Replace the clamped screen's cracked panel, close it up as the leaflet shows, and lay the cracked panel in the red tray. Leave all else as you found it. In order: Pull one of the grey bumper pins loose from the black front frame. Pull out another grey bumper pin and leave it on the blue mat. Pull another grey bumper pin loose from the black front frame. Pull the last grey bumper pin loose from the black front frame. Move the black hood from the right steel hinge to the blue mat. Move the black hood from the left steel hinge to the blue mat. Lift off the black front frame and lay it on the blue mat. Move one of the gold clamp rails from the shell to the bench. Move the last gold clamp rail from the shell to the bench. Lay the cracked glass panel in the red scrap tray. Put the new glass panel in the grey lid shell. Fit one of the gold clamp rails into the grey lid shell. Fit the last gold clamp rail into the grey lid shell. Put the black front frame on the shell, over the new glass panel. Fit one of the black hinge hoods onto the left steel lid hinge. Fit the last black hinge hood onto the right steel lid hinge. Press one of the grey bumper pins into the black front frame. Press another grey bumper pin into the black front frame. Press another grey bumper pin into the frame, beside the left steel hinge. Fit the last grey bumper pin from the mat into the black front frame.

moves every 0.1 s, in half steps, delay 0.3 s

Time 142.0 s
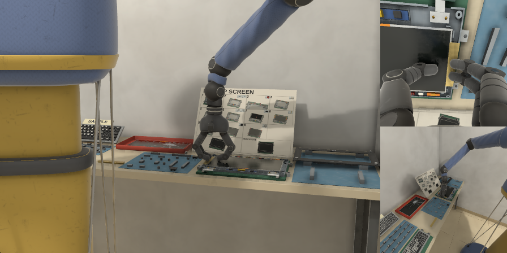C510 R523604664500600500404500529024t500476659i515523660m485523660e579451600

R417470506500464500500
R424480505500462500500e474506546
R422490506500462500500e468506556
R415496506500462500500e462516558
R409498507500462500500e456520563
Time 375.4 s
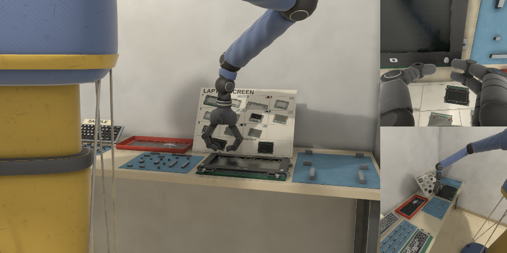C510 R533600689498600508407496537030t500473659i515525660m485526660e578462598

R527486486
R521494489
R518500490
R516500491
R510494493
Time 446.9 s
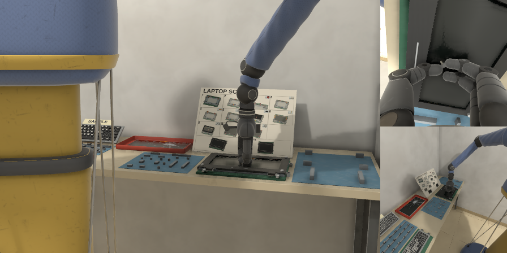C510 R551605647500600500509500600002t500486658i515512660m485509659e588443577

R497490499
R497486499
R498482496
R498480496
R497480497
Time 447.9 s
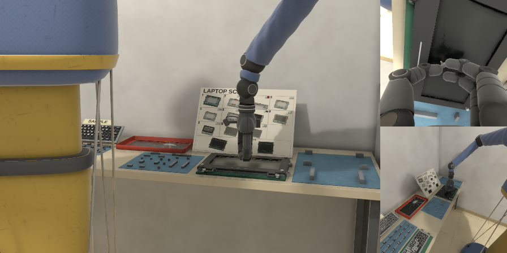C510 R551600647500600500509500600002t500486658i515512660m485509659e589442574

R497496499500484500500
R498496501500468500500
R497496503500460500500
R495496504500460500500
R493496505500460500500i500497498m500499500
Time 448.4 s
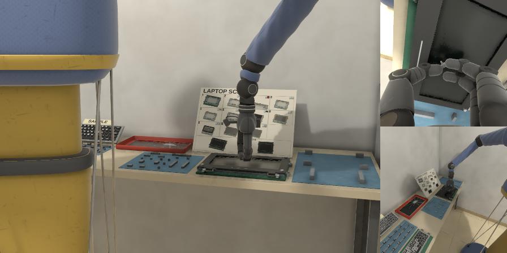C510 R551600647500600500501500600002t500486658i515512660m485509659e589442575

R493496505500460500500e497498514
R494496507500460500500
R493496509502458499500
R494496507500458500500
R492496506500460500500
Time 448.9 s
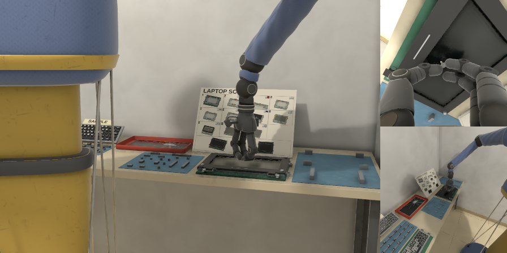C510 R550600648500600500466500594002t500486658i515512660m485509659e589442576

R491496508500460500500
R491498510501460497500
R491496510501460497500
R490496511500460500500
R489496509500460500500
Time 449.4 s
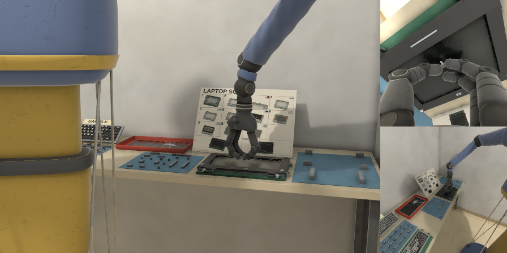C510 R549600651500600500434500575002t500486658i515512660m485509659e588442578

R490498511500460500500
R490498511500460500500
R488496512500458500500
R488496512500460500500
R486496513502460499500
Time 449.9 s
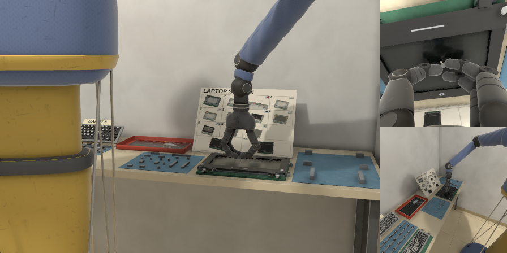C510 R546600655500600500411500546002t500486658i515512660m485509659e587443581

R487498515502460499500
R487498515500460500500e493502523
R487496515499460498500e492500526
R487496515499458498500
R485498511500460500500
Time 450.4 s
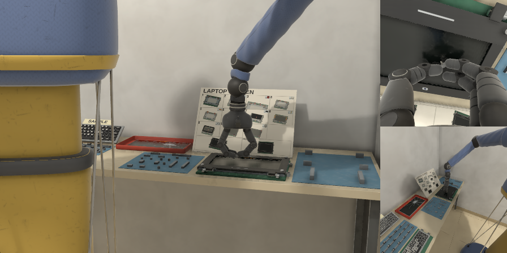C510 R544600659500600500401500510002t500486658i515512660m485509659e586445585

R486498513500460500500
R488496512502460499500
R487496515502460499500
R486496513500460500500
R487496515500460500500
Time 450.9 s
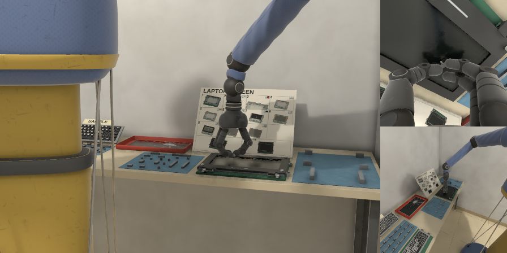C510 R540600663500600500404500473002t500486658i515512660m485509659e584445590

R486498513500460500500
R486498513500460500500
R486498513500460500500e491500524
R486496513502460499500
R486496513502460499500
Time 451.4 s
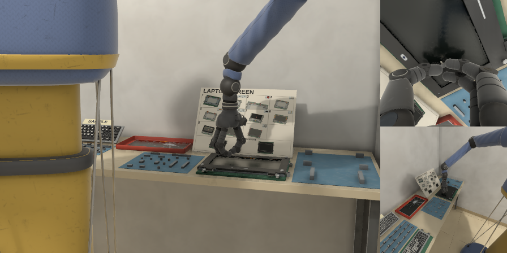C510 R538600666500600500417500444002t500486658i515512660m485509659e582446594

R485498511500458500500
R488498512500458500500
R489498514500460500500
R489498514500460500500
R488496512502460499500
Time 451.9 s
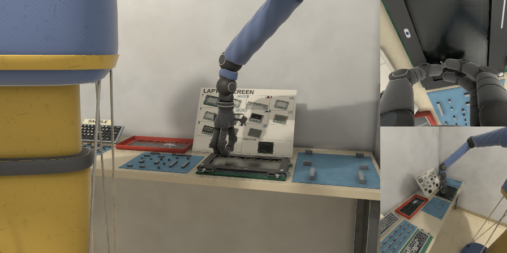C510 R534600670500600500447500415002t500486658i515512660m485509659e581446598

R488496512501460497500
R490496511499460498500e490498522
R488498512500460500500e490498522
R489498509500460500500e492500517
R489498509502460499500e490504517
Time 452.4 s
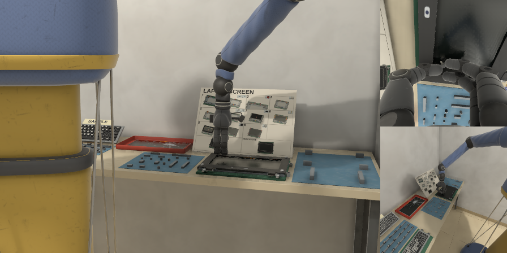C510 R532601674500600500481500402002t500486658i515512660m485509659e579447602

R491498508500460500500
R491498508500460500500
R492498508500458500500
R492498508502460499500
R492498508502460499500
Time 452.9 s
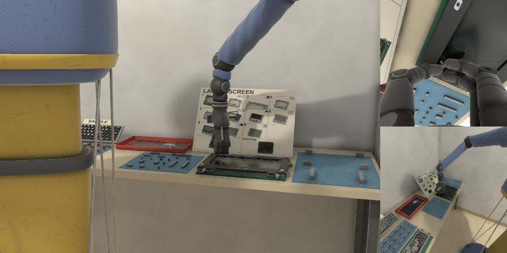C510 R529601677500600500518500402002t500486658i515512660m485509659e577446607

R492496508500460500500
R493496509500460500500
R494496507500460500500e492494517
R493498505500460500500
R493498505500460500500
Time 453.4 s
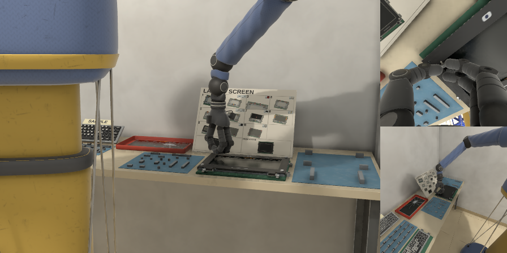C510 R528601679500600500549500413002t500486658i515512660m485509659e575446609

R495498504500460500500
R495496504502460499500
R497496503502460499500
R497498503500460500500
R499498503500460500500
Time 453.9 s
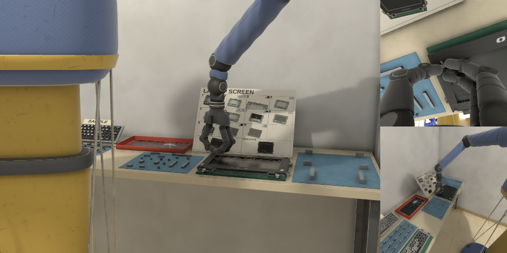C510 R527601682500600500579500439002t500486658i515512660m485509659e573445613

R498498501500460500500
R500498500500458500500
R500496500502460499500e494492511
R500496500502462499500
R499498498500476500500
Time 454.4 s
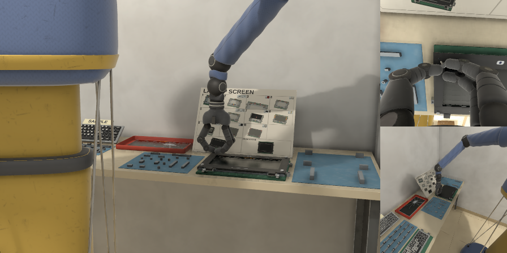C510 R527602683500600500595500468002t500486658i515512660m485509659e573444614

R499500498
R499500498
hold
hold
hold
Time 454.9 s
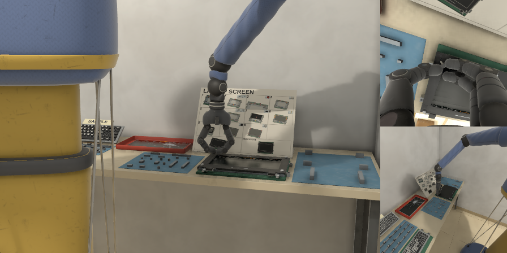C510 R527602683500600500600500494002t500486658i515512660m485509659e572443616

R497498497
R495498498
R495500498
R497500499
R499500498t500502499i500498500
hold
R498498496
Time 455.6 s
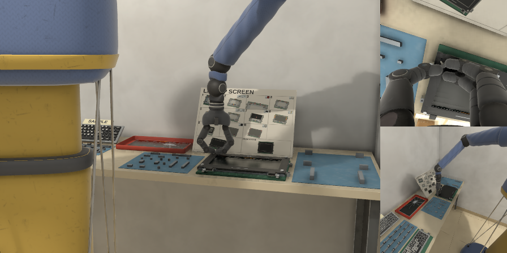C510 R526603683500600500600500493002t500486658i515512660m485509659e572443616

hold
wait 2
Rt500501499i500498499
Rt500499500i500499500
Rt500498500i500502500m500502500
Rt500497500i500503500m500503500
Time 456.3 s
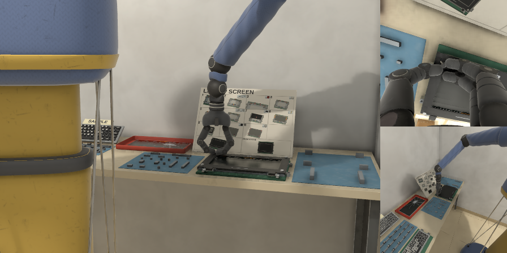C510 R527603683500600500600500493001t500487658i515512661m485509659e572444616

Rt500496500i500505500m500505500
Rt500496500i500505500m500507501
Rm500506501
hold
Ri500500499m500502500
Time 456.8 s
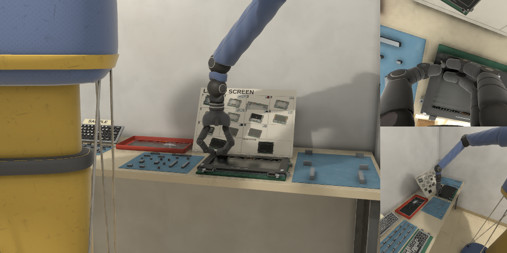C510 R527603683500600500600500493008t500483658i515515661m485511659e572444616

Rm500501500
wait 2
R497492499t500497500i500503500m500503500
R497486499499502498500t500496500i500504500m500505500
R497482499498514496500t500493500i500507500m500507500
R498480501497530493500
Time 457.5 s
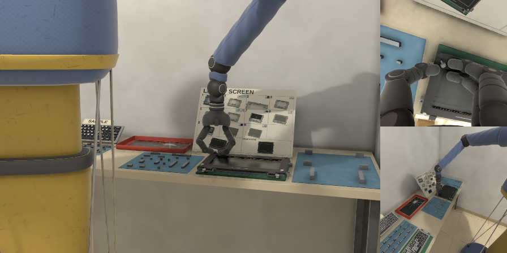C510 R527603683500600500600500493015t500480658i515518660m485518660e572444616

R498484501494538492500
R497488503494540492500
R496492502494540492500m500501500
R498494501496540491500
R496494502496540491500
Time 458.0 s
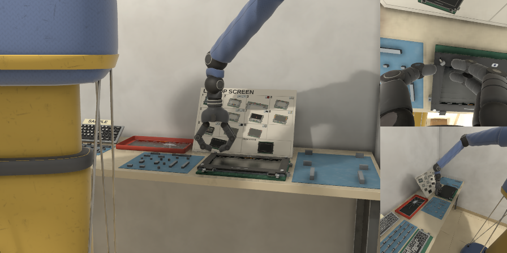C510 R526600683504600497596496472029t500473658i515525660m485525660e571443617

R496496502494540492500
R498496501494538492500
R499496503494538492500e478508529
R497498503494538492500
R497500503494540492500
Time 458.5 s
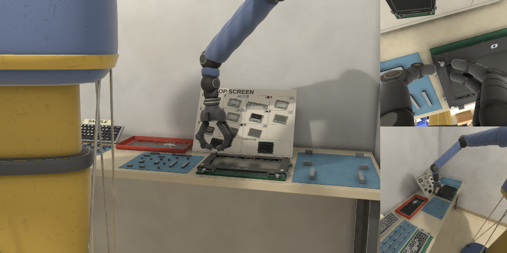C510 R527599684509599490579487440030t500473658i515525660m485526660e567445623

R496500502494540492500
R499500503495536493500
R500500500498522495500
R499498498
hold
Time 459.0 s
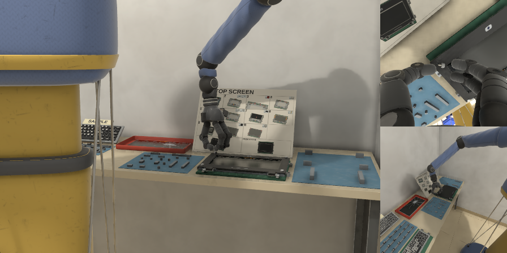C510 R526600685510598482552479417030t500473658i515525660m485526660e562448628

R497496497500500500500
R498496496
R501496493
R505498487
R504498485
R503498488
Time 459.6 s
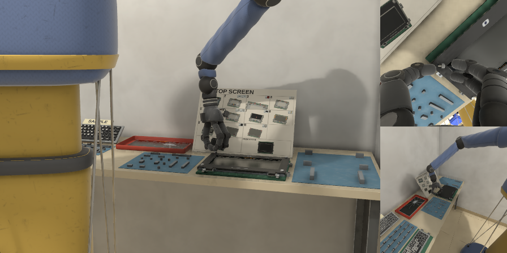C510 R526600685511597480546478414030t500473658i515525660m485526660e561449630

R500498496
R499500498
hold
R497500499
R498500501
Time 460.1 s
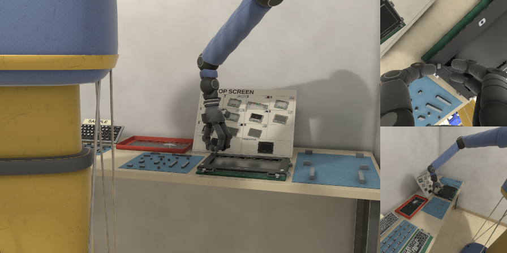C510 R528600683511597480546478414030t500473658i515525660m485526660e563449628

hold
hold
hold
hold
hold
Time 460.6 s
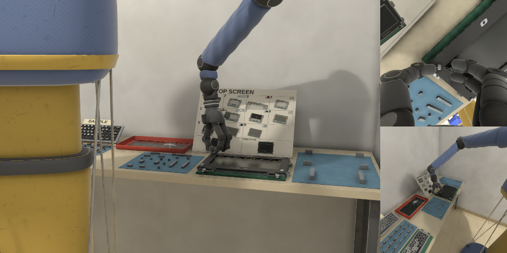C510 R528601684511597480546477414030t500473658i515525660m485526660e562449628

hold
hold
hold
hold
hold
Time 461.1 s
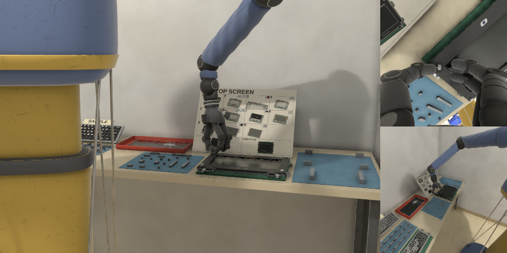C510 R528601684511597480546478414030t500473658i515525660m485526660e562449628

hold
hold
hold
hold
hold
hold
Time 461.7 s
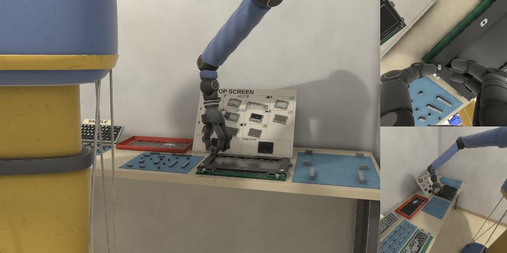C510 R528601684511597480546478414030t500473658i515525660m485526660e562449628

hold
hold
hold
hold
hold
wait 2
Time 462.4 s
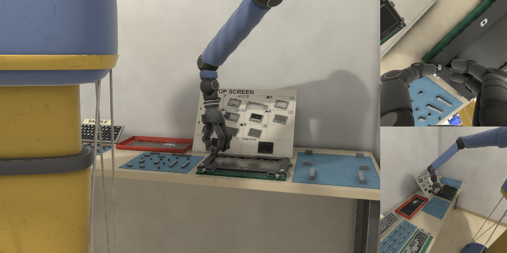C510 R528601684511597480546478414030t500473658i515525660m485526660e562449628

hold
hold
R497498499
R498500501
hold
R498498501
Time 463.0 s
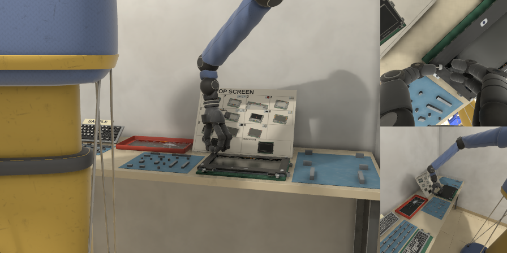C510 R528601684511597480546478414030t500473658i515525660m485526660e562449628

R497498499
hold
hold
hold
R493496499508502503500
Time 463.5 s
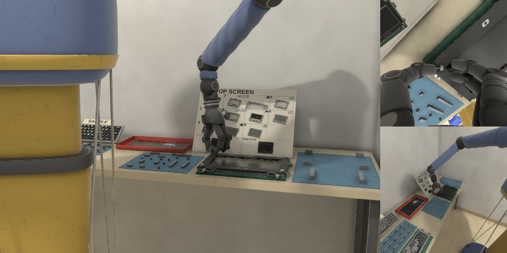C510 R528602684511597480546477414030t500473658i515525660m485526660e562449629

R488496498514506507500
R489498494517508508500
R487498495519508509500
R488500497522508510500
R487500499520508511500
R488502498512506508500e516498476
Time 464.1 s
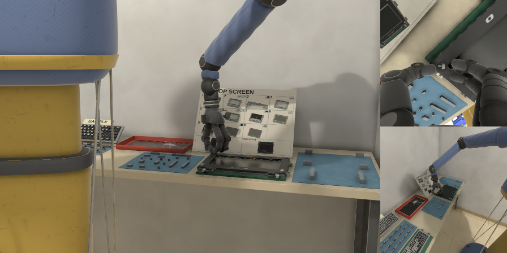C510 R526602684507599487544486411030t500473658i515525660m485526660e566449624

R492502497
R493502499503500501500
hold
hold
hold
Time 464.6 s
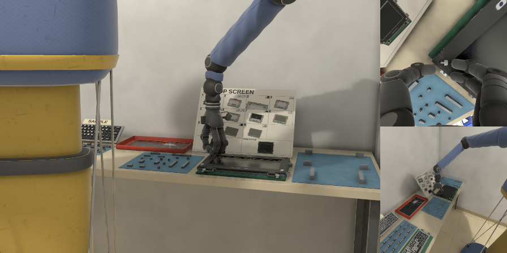C510 R523603684500600500540500408030t500473658i515525660m485526660e571448616

R497494499
R496494502
R495496504
R495496504
R497494503
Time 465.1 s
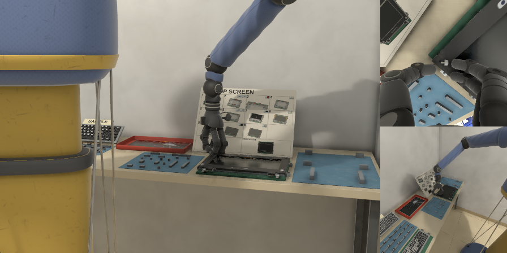C510 R523603684500600500540500408030t500473658i515525660m485526660e572448615

R496494502
R496494502
R496494502
hold
hold
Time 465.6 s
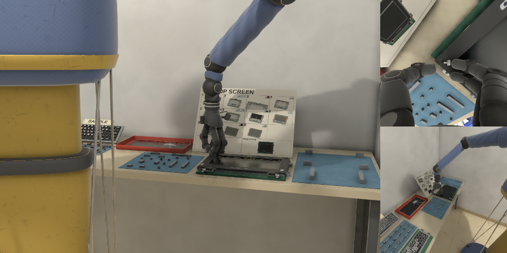C510 R522603686500600500540500408030t500473658i515525660m485526660e571448616

hold
hold
R497494499
R495492502
R495492502
R495494504
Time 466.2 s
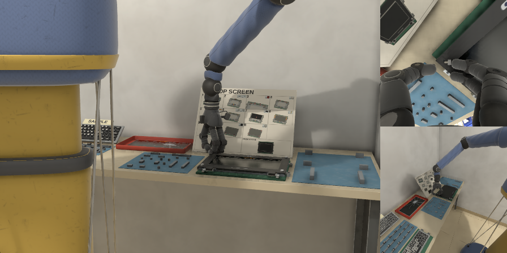C510 R522602686500600500540500408030t500473658i515525660m485526660e571448616

hold
hold
hold
hold
hold
